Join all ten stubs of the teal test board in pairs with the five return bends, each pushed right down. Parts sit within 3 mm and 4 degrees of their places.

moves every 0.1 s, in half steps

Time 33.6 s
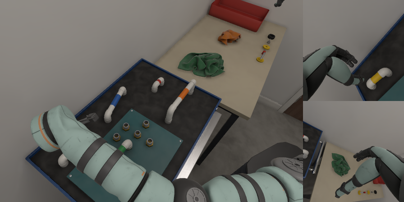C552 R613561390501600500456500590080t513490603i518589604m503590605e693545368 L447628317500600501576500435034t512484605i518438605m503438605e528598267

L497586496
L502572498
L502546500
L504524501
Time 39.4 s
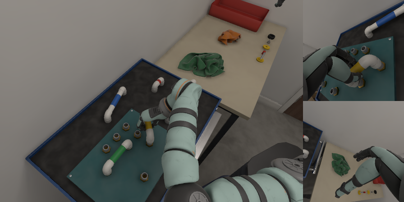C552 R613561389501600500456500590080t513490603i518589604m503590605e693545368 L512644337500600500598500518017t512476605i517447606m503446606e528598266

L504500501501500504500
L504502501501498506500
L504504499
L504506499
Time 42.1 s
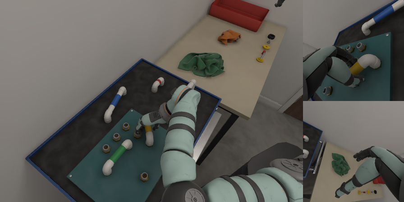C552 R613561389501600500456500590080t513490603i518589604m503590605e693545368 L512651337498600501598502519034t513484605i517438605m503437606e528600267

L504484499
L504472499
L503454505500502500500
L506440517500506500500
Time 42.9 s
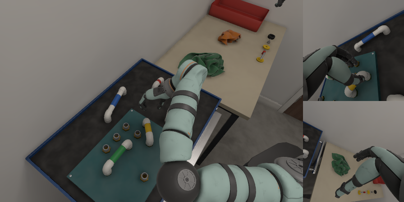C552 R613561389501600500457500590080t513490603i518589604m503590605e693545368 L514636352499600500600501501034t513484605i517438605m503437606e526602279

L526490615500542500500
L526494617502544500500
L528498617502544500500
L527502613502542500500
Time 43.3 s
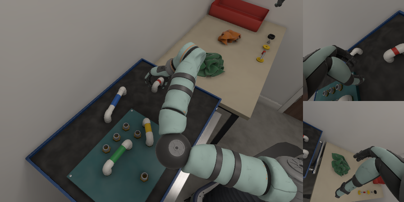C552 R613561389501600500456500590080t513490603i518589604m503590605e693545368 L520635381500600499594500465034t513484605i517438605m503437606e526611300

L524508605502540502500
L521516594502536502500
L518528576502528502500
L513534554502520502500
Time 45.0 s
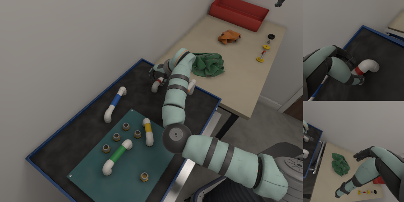C552 R613561389501600500456500590080t513490603i518589604m503590605e693545367 L523655403500600500580500440034t513484605i517438605m503437606e533627316

L504512499
hold
hold
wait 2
Lt500496500i500502501m500503500
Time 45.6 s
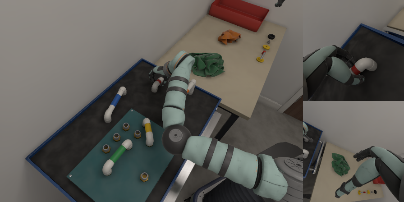C552 R613561389501600500456500590080t513490603i518589604m503590605e693545367 L524657403500600500580500440034t513484605i517438605m503437606e533628316

Lt500494500i500507501m500506500
Lt500494500i500510500
Lt500494500i500507500m500506500
Lt500495500i500505500m500506500
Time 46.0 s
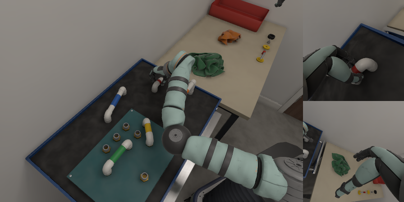C552 R613561389501600500456500590080t513490603i518589604m503590605e693545367 L524657403500600500580500440021t513478605i517446606m503443606e533628316

Lt500497500i500502500m500502500
Lt500496499i500504499m500501499
Lt500494498i500505498
L504494499t500492498i500507498m500504499
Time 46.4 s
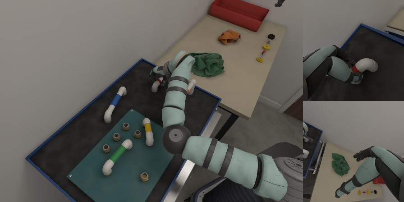C552 R613561389501600500456500590080t513490603i518589604m503590605e693545367 L524657403500600500580500440019t513477605i518447606m503444605e533628316

L504484499i500506499
L501468496
L495446485
L488428470
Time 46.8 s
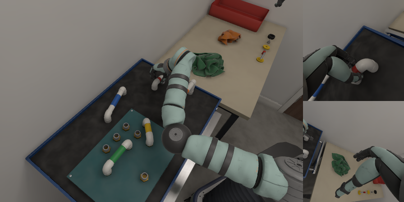C552 R613561389501600500456500590080t513490603i518589604m503590605e693545367 L523653402500600500580500440018t512477605i518448606m503445606e532625315

L470430441
L453444412500498500500e469476429
L444464395e469482410
L439478390498498500500e475482399
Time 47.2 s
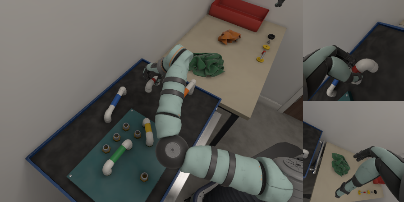C552 R613561389501600500456500590080t513490603i518589604m503590605e692545367 L514639385500600501581501441018t512477605i518448606m503445606e526619300

L438488388
L441494390498498500500
L441496392
L444498395500498498500
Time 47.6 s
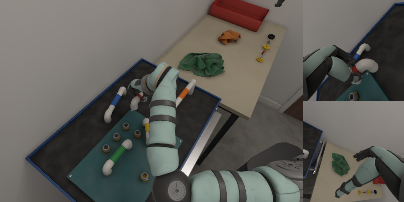C552 R613561389501600500456500590080t513490603i518589604m503590605e693545368 L500638361499600500581501442018t512477605i518448606m503445606e525612274

L447502401
L453504410498498500500
L462508426
L472512444
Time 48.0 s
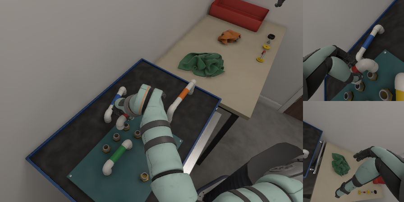C552 R613561389501600500456500590080t513490603i518589604m503590605e693545368 L489640341500600500582500443018t512477605i518448606m503445606e532594257

L485514468500498500500
L496516489t502492498
L501510496
L502502498
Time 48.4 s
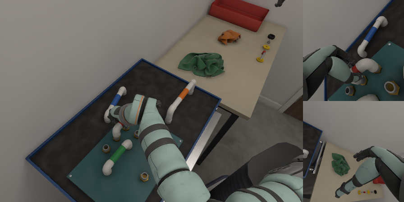C552 R613561390501600500457500590080t513490603i518589604m503590605e692545368 L487644338500600500583500444018t513477605i518448606m503446606e535588256

hold
hold
hold
hold
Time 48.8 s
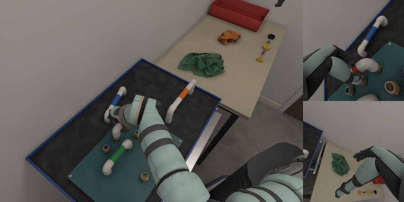C552 R613561389501600500456500590080t513490603i518589604m503590605e693545368 L487644337500600500583500444018t514477605i518448606m503446606e535588256

L502500498504498501500
L500504498507496503500t500493499
L502506498
L504506497
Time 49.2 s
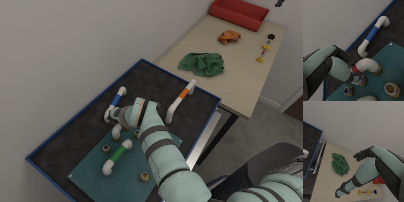C552 R613561389501600500456500590080t513490603i518589604m503590605e693545368 L487645338499600503584502445018t513478605i518448606m503446606e536587256

L504506497
L502508498
L502510500m500502499
L504512499t500494498i500504498
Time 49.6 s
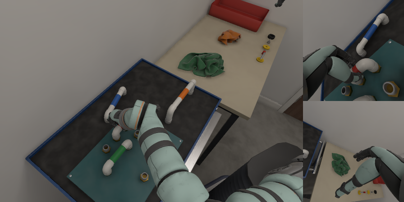C552 R613561389501600500456500590080t513490603i518589604m503590605e693545368 L486648338499600503584502445018t513478605i518448606m503446606e535588256

L504512497
L504510497
Lt500493499
Lt500492499i499505499
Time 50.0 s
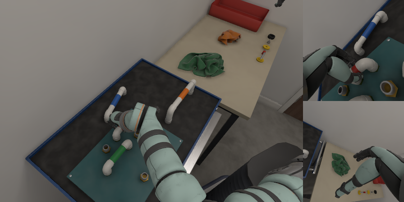C552 R613561389501600500456500590080t513490603i518589604m503590605e693545368 L487651337499600503584502445018t513477604i518448605m503446605e535589256

hold
hold
L502498498t500495499i500504499
Lt500498500i500501500m500501500
Lt500501500i500499500m500499500
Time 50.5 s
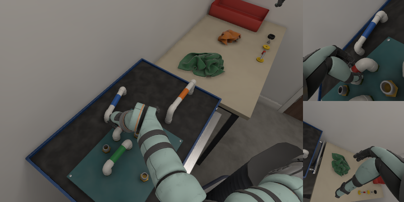C552 R613561389501600500456500590080t513490603i518589604m503590605e692545368 L487651337499600503584502445018t513478605i517448606m503446606e535589256

Lt500501500i500498500m500498500
Lt500502500i500498500m500497500
Lt500503500i500497500m500497500
Lt500505500i500493500m500495500
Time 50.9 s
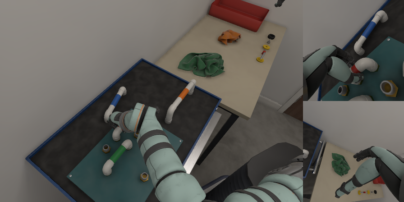C552 R613561389501600500456500590080t513490603i518589604m503590605e692545368 L486651337499600503584502445024t513480605i517445606m503442606e535589256

Lt500505500i500492500m500494500
hold
hold
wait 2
L504494499t500500499
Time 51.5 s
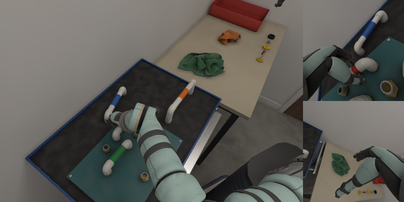C552 R613561389501600500456500590080t513490603i518589604m503590605e693545368 L486651337499600503584502445034t513484605i517438606m503437606e535589256

L504486499
L504472499
L504448497
L504424497
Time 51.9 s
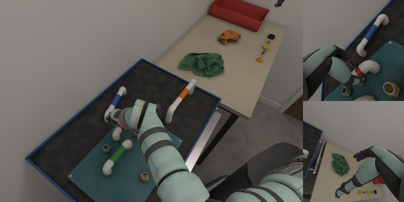C552 R613561389501600500456500590080t513490603i518589604m503590605e693545368 L486647337499600502584502445034t513484604i517438606m503437606e536586256

L504404499
L504396501
L500414508500498500500e493506507
L495440517500494500500e495496526
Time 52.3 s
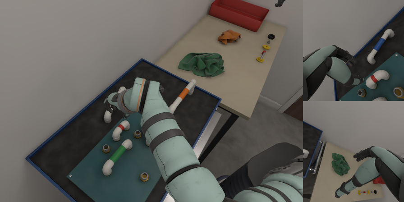C552 R613561389501600500457500590080t513490603i518589604m503590605e693545368 L486625339499600503584503445034t513484604i517438606m503437606e538583257

L492460528500492500500e514456550
L489476557498488500500e533426593
L485486587498484500500e531438630
L483494608498480500500e517484643
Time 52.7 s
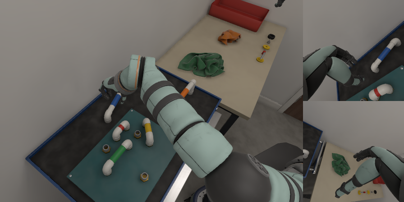C552 R613561389501600500456500590080t513490603i518589604m503590605e693545368 L483620350499600501589501454034t513484604i517438606m503437606e543571275

L481498608500480500500e506522638
L482510583502484502500e499540604
L488514560502488502500e490554571
L491530537500490502500e483562544
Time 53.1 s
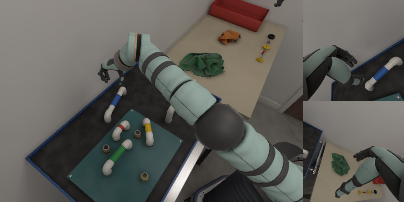C552 R613561390501600500457500590080t513490603i518589604m503590605e692545368 L479622369500600500593500464034t513484604i517438606m503437606e542579299

L495560515e482548522
L500578508502498502500e487534509
L503578504
L504564501
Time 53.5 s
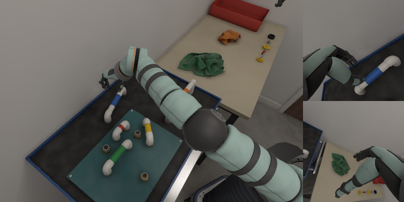C552 R613561389501600500456500590080t513490603i518589604m503590605e693545368 L477638372500600500595500468034t513484604i517438606m503437606e539587301

L504542499
L504522497
hold
hold
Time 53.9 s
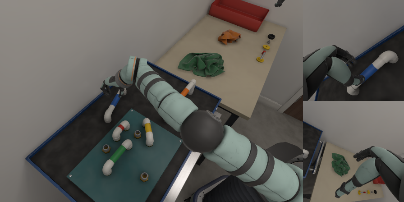C552 R613561389501600500456500590080t513490603i518589604m503590605e693545368 L477645373500600500595500467034t513484604i517438606m503437606e538589301

hold
L504496499
L504496499500500502500
L506496499501500506500
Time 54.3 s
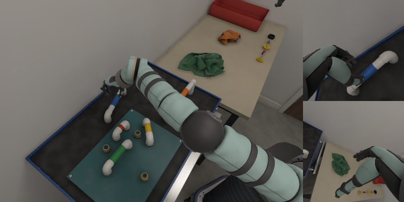C552 R613561389501600500456500590080t513490603i518589604m503590605e693545368 L478645373499600500595501468034t513484604i517438606m503437606e538588301

L509496496504500511500
L513496493506500519500
L517496492509498525500
L521498492510498531500
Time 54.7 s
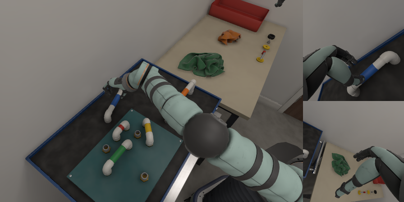C552 R613561389501600500456500590080t513490603i518589604m503590605e693545368 L479645372483598506593518469034t513484604i517438606m503437606e538585297

L521500494511500534500
L520500496510500531500
L515500495509500523500
L509500496507500515500
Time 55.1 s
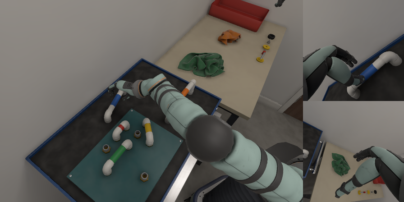C552 R613561389501600500456500590080t513490603i518589604m503590605e693545368 L482646371463592512587539471034t513484604i517438606m503437606e539582294

L508500498504500507500
hold
hold
L498506500
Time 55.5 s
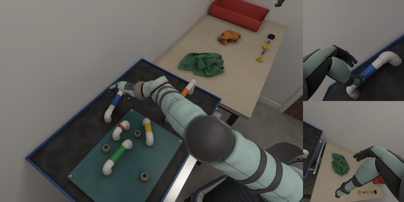C552 R613561389501600500456500590080t513490603i518589604m503590605e693545368 L482647371462591513587541471034t513484604i517438606m503437606e539582294

L492518502
L486530503e496522519
L484536503
L486534503
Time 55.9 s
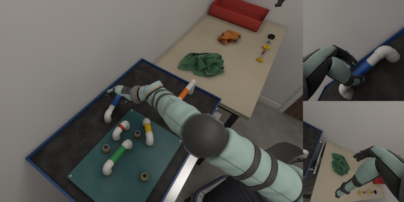C552 R613561389501600500456500590080t513490603i518589604m503590605e693545368 L479654372462592513587540471034t513484604i517438606m503437606e538586298

L492524502
L498508500
hold
hold
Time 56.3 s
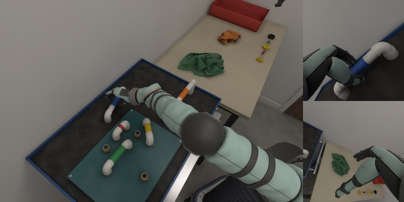C552 R613561389501600500456500590080t513490603i518589604m503590605e693545368 L478657372462591513587540471034t513484604i517438606m503437606e538588300

hold
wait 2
Lt500495500i500507499m500506499
Lt500490500m500511499
Li500506500m500506500
